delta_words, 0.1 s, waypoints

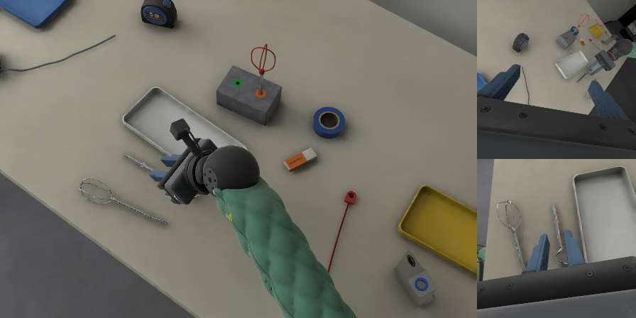R -128 1021 527, -60 69 39, 55 0 84, 25. L -408 799 812, 85 52 -10, 7 -30 -95, 110. Camera 1070, 1 88 47, 100 -1 0

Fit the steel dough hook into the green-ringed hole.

R left 2 down 3 away 2 tipaway 0 L right 1
